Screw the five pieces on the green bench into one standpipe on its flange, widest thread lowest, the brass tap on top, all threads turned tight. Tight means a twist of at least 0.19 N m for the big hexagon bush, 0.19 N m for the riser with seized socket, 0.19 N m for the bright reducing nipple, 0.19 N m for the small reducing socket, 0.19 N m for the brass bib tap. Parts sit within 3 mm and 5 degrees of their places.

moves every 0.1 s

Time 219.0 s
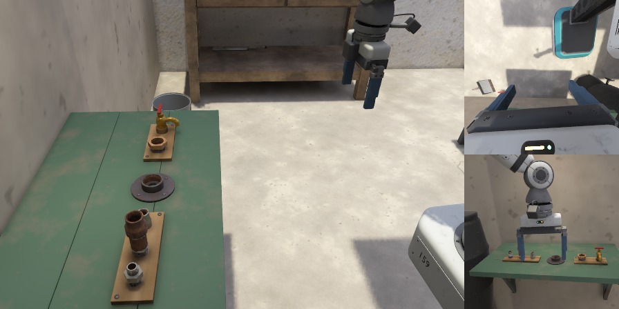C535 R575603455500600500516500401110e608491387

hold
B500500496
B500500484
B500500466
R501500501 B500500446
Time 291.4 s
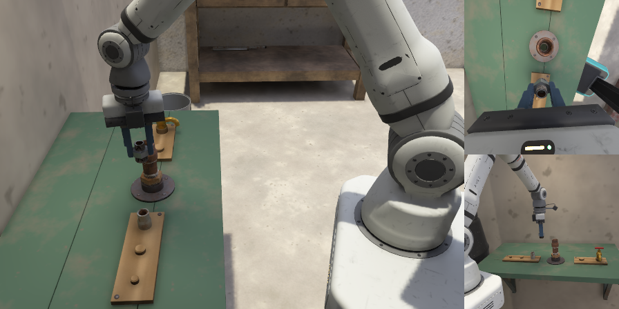C535 R458621425500600500594500533030e528505401

R498493542500454499500
R498497534501464500500
R499501526501475500500
R500505516500487500500
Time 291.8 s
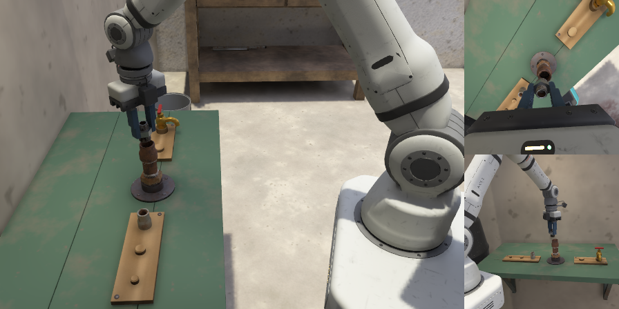C535 R457620440500600500566500575030e526508407

R500506507
R500504501
hold
R500500500
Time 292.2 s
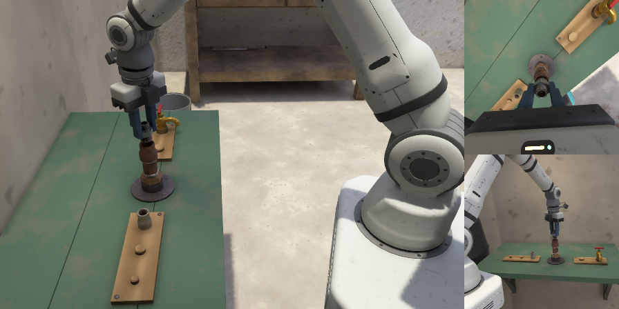C535 R457622442500600500562500578030e526509409

hold
hold
R500501500
R500504500
R500506500
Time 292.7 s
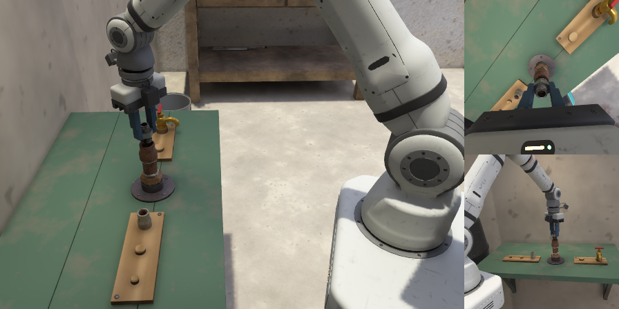C535 R457623442500600500563500578030e525510409

R500506500
R500505500
R500504500
R500503500
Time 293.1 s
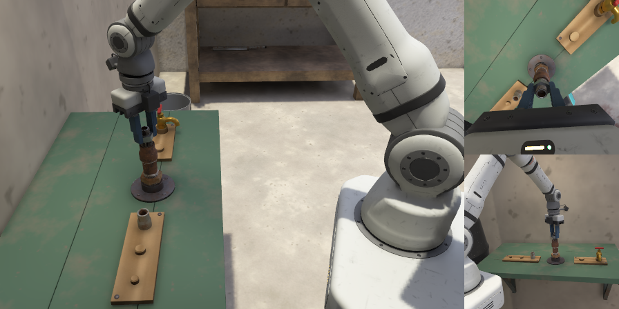C535 R457625442500600500563500578030e524511409

R501502500
hold
R500501500
hold
hold
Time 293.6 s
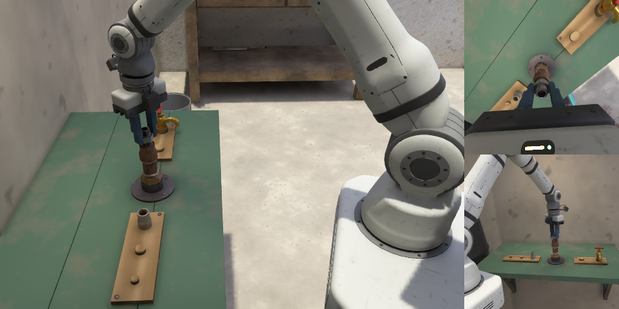C535 R457625442500600500563500578030e524511410

R500501500501518500500
R500501500501537500500
R500501500500552500500
R500501500500559500500
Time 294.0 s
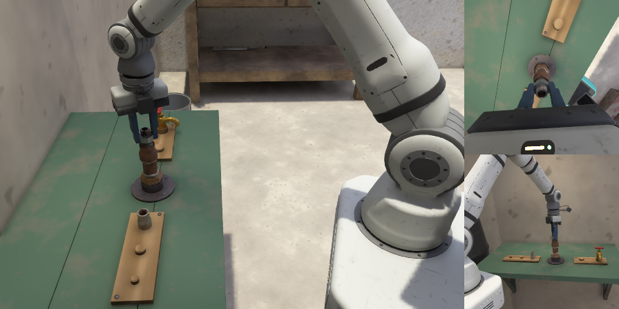C535 R457625442500600500593500536030e524511410

R500501500500563500500
R500501500500564500500
R500501500500564500500
R500501500500563500500
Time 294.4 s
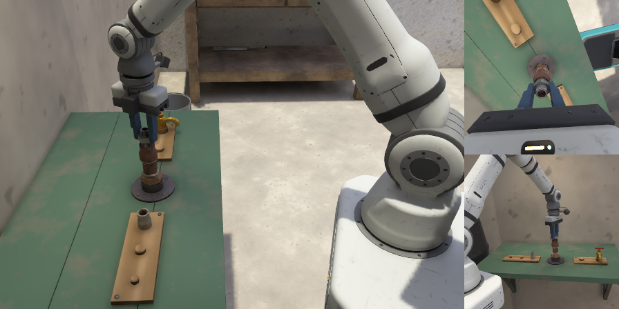C535 R457625442500600500587500450030e524511410

R500501500500563500500
R500501500500564500500
R500501500500564500500
R500501500501564500500
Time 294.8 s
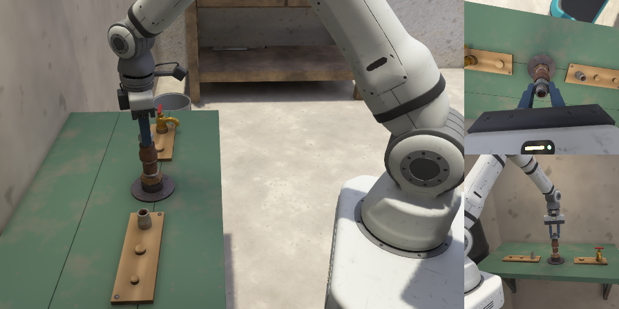C535 R457625442500600500517500401030e524511410

R500501500501564500500
R500501500500564501500
R500501500500563501500
R500501500500563500500
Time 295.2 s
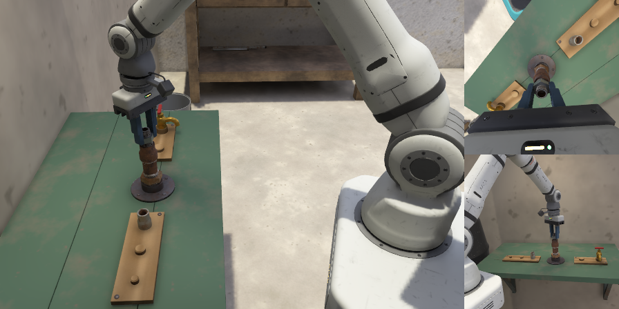C535 R457626442500600500434500425030e524511410

R500501500500563500500
R500501500500564500500
R500501500501564500500
R500501500501563500500
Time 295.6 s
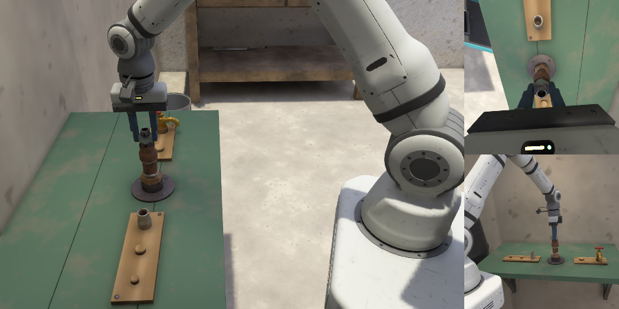C535 R457626442500600500400500504030e524511410

R500501500500563501500
R500500500500563501500
R500500500500564500500
R500500500500564500500
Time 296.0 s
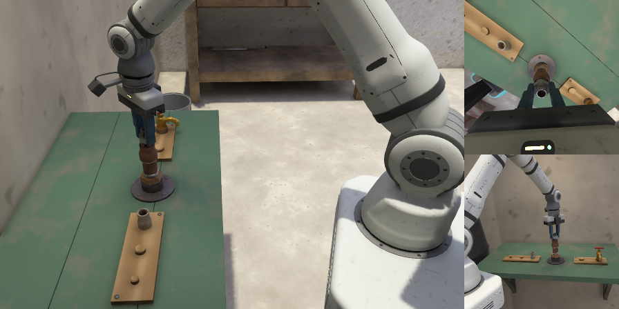C535 R457626442501600500440501580030e524511410

R500500500501563501500
R500500500501561501500
R500500500500550500500
R500501500500536500514
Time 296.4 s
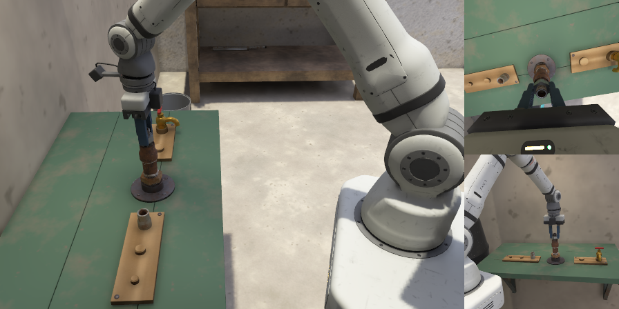C535 R457626442500600500513500599030e524511410

R500501500501519500500
hold
hold
hold
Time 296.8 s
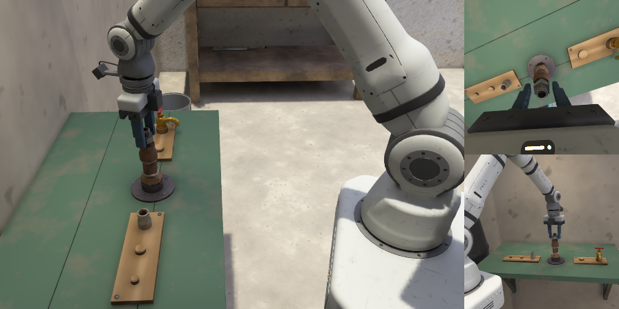C535 R457626442500600500523499597044e524511409

hold
hold
R500499500
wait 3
R500500500499483500500
R500500500499465500500
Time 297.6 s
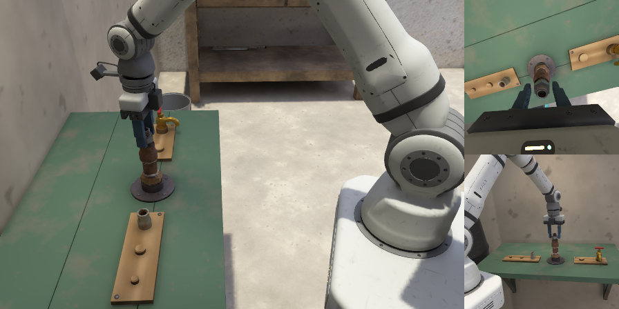C535 R457626442500600500508500600044e524511410

R501500500500450500500
R501500500500443500500
R500500500500439500500
R500500500500439500500
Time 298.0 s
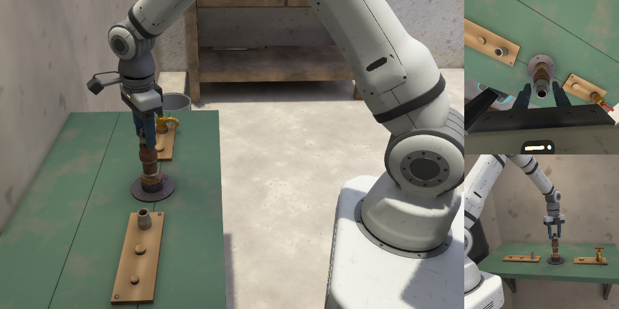C535 R457626442500600500435500576044e524511410

R500500500500439500500
R501499500500438500500
R500499500500438500500
R500500500500438500500
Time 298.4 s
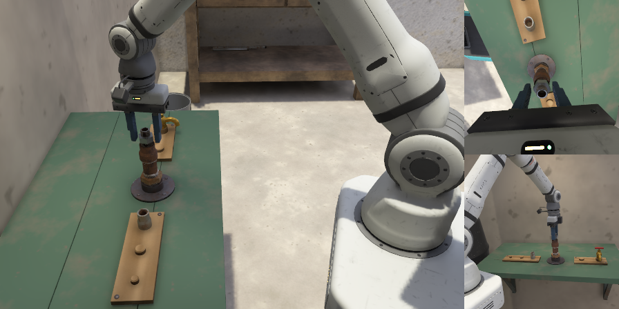C535 R457626442500600500400500500044e524511410

R500500500500439500500
R501500500500439500500
R501500500500439500500
R500499500501438500500
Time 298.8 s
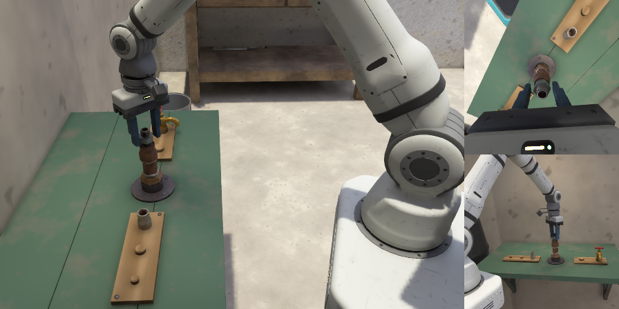C535 R457626442499600500435499424044e524511410

R500499500501438499500
R500500500501438499500
R500500500500439500500
R500500500500439500500
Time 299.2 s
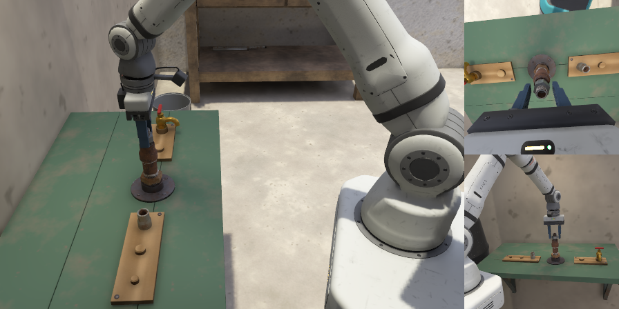C535 R457626442500600500515500401044e524511410

R500499500500439500500
R500500499500438500500
R500500500500438500500
R501500500501438500500
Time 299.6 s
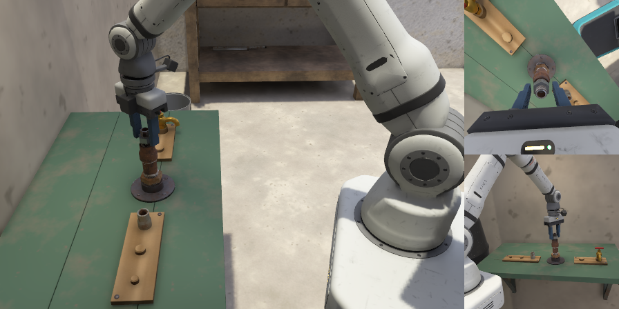C535 R457626442500600500585500448044e524511410

R500500500501439500500
R500500500500441500500
R500500500500452499500
R500499500500466500473
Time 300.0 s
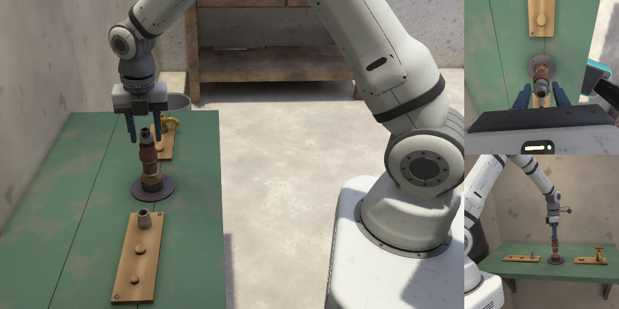C535 R457626442500600500598500519044e524511410

R500499500500481500500
hold
hold
hold
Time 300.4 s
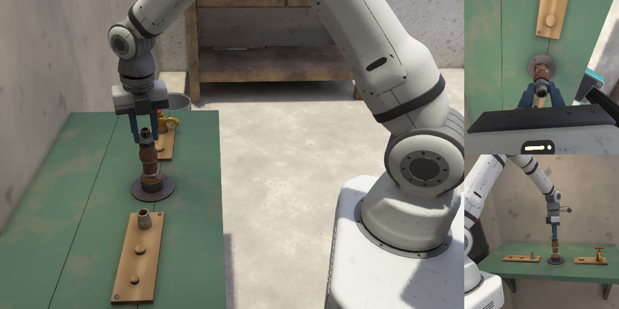C535 R457626442500600500595500530030e524511410

hold
hold
R500500500500517500500
R500500500500536500500
R500500500500550500500
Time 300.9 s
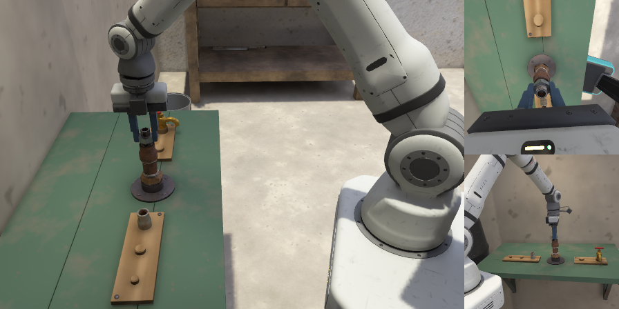C535 R457626442500600500600500498030e524511410

R501500500500557500500
R501500500500561500500
R501500500500562500500
R500500500500561500500
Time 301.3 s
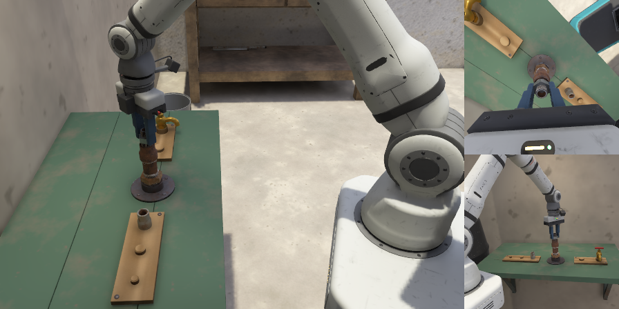C535 R457626442500600500565500424030e524511410

R500500500500561500500
R501500500500562500500
R501500500500562501500
R501500500500562500500
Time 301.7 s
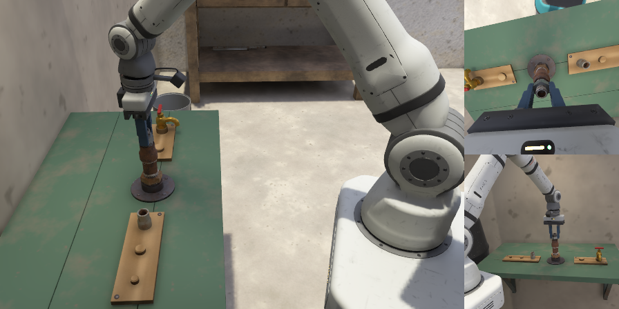C535 R457626442500600500485500401030e524511410

R501500500500562500500
R501500500500561500500
R501500500500561500500
R501500500500562500500
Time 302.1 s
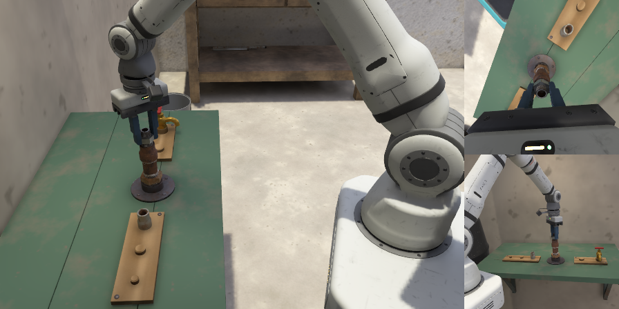C535 R457626442500600500415500447030e524511410

R501500500500562500500
R500500500500562500500
R500500500500561500500
R500500500500561500500
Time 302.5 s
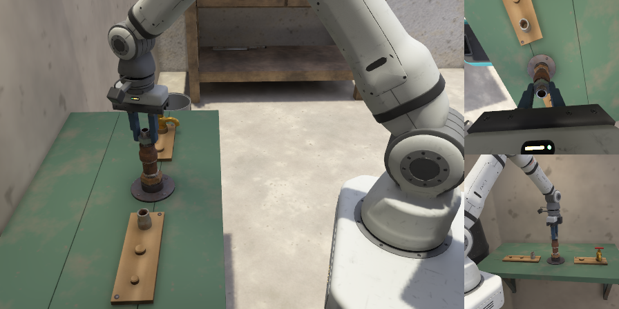C535 R457626442500600500405500530030e524511410

R501500500500562501500
R501500500500562501500
R500500500500562500500
R500500500500561500500
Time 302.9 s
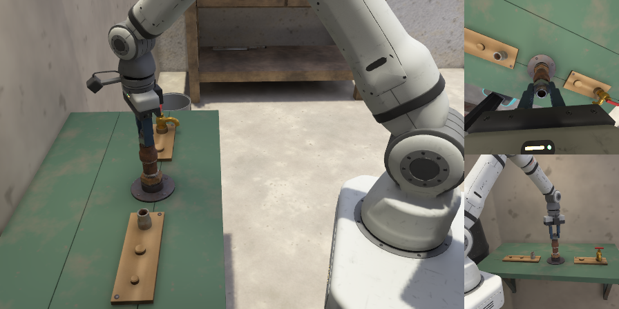C535 R457626442500600500461500592030e524511410

R500500500500559500500
R500500500500549501500
R500500500500535500514
R500500500500518500500
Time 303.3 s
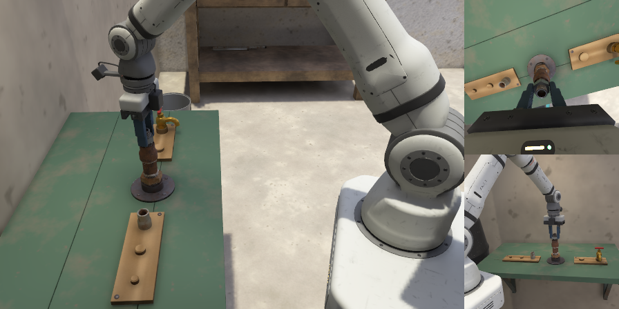C535 R457626442500600500521500598037e524511410

hold
hold
hold
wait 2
R501500500500483500500
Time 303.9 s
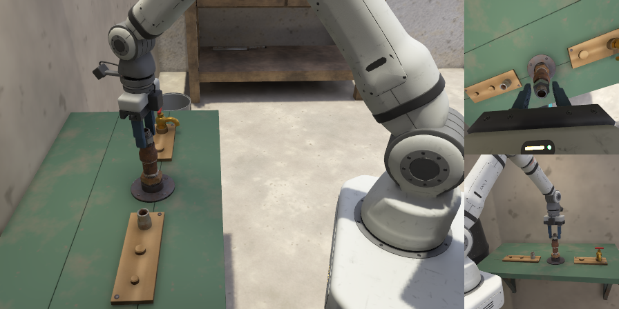C535 R457626442500600500523500597044e524511410

R501500500500465500500
R500500500500450500500
R500499500500442500500
R500500500500438500500
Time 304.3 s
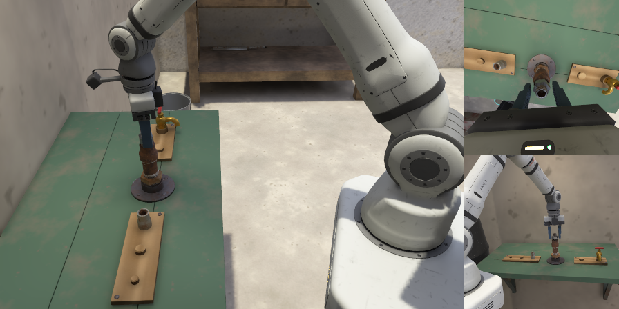C535 R457626442500600500462500592044e524511410

R500500500500438500500
R500500500500438500500
R500499500500438500500
R500499500500438500500
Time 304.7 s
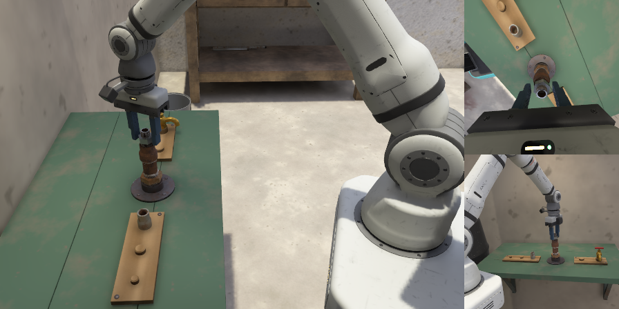C535 R457626442500600500405500530044e524511410

R500500500500438500500
R500500500501437500500
R501500500501437500500
R501499499500438500500
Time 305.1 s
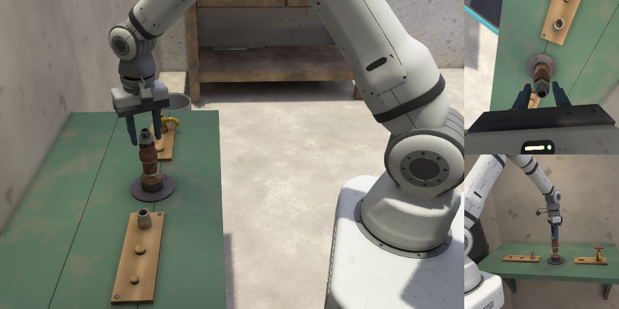C535 R457626442500600500416500446044e524511410

R500500500500438499500
R500500500500438499500
R500500500500438500500
R500499500500438500500
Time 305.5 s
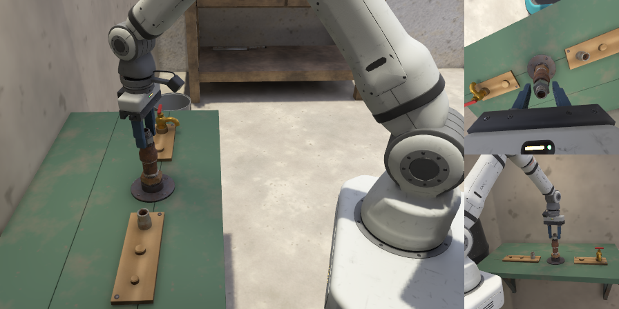C535 R457626442500600500487500401044e524511410

R500500500501438500500
R500500500501437500500
R500500500500437500500
R501499500500438500500
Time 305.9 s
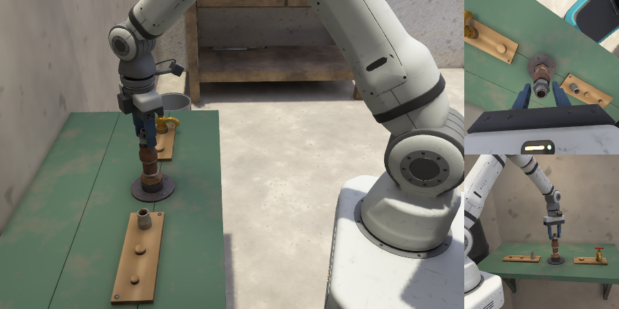C535 R457626442500600500568500427044e524511410

R500500500500438500500
R500500500501438500500
R500500500501440500500
R500500500500451500500
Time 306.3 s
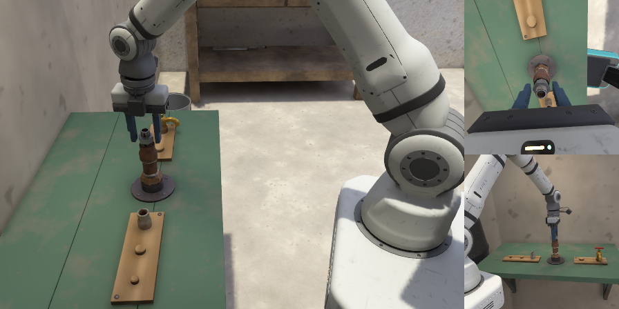C535 R457626442499600500600501504044e524511410

R500499500500465499473
R500500500500482500500
R500500500500493500500
hold
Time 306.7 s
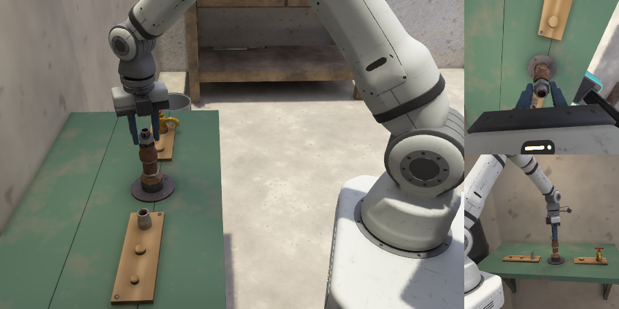C535 R457626442500600500593500536031e524511410

hold
hold
hold
R500500500500518500500
R500500500500536500500
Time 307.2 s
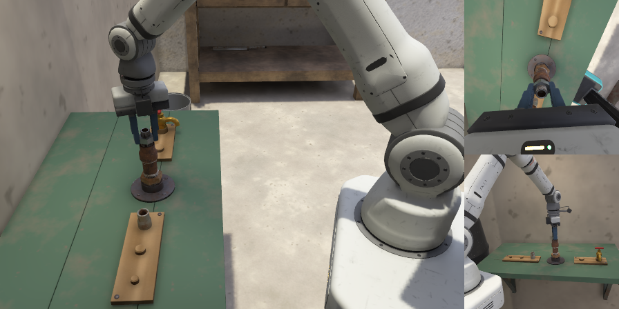C535 R457626442500600500596500528030e524511410

R501500500500551500500
R501500500500557500500
R501500500500561500500
R500500500500562500500
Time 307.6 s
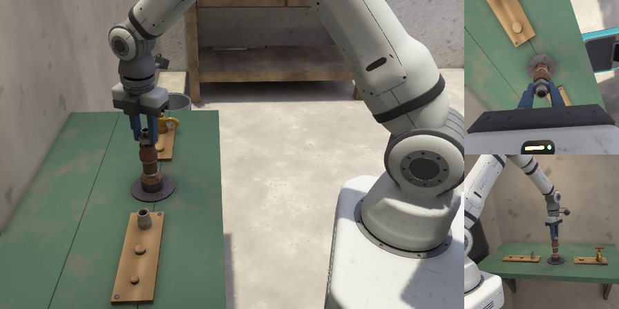C535 R457626442500600500589500454030e524511410

R501500500500563500500
R501500500500563501500
R501500500500562501500
R501500500500562500500
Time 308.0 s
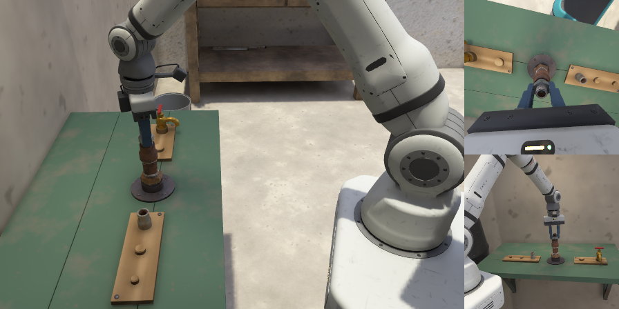C535 R457626442500600500522500402030e524511410

R501500500500563500500
R501500500500563501500
R501499500500562501500
R501499500500562500500
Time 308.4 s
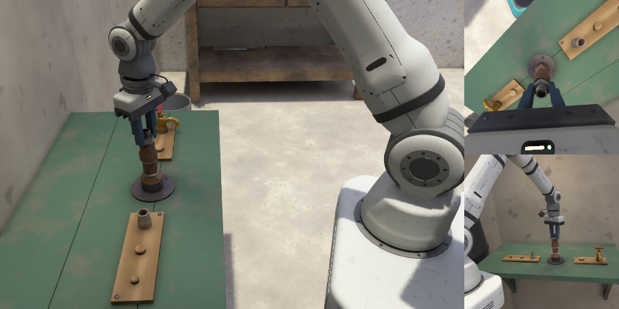C535 R457626442500600500439500421030e524511410

R501499500499562500500
R501499500500563501500
R501499499500563501500
R500499499500562501500
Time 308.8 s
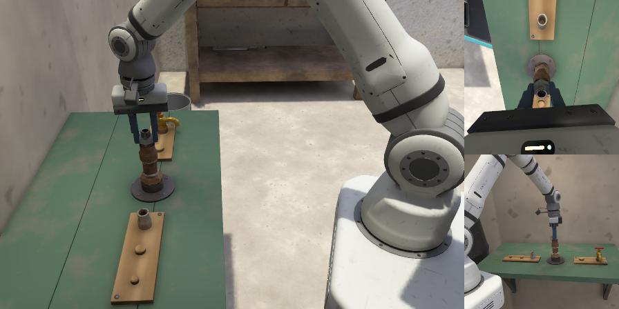C535 R457627442500600500400500496030e524511410

R500499499499562501500
R500499500499562501500
R500499500500563501500
R500499499500563501500
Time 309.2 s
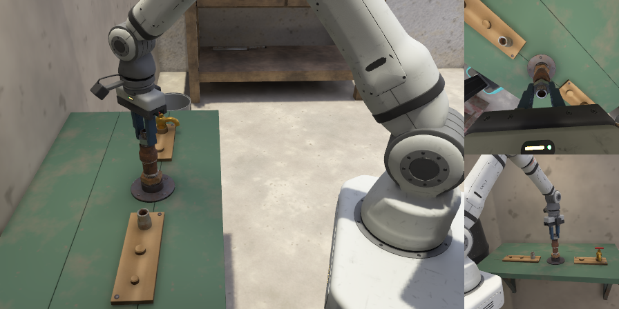C535 R457627442500600500433500574030e524511410

R500499500500562501500
R500499500500560501500
R500499500500549501500
R500499500500535501514
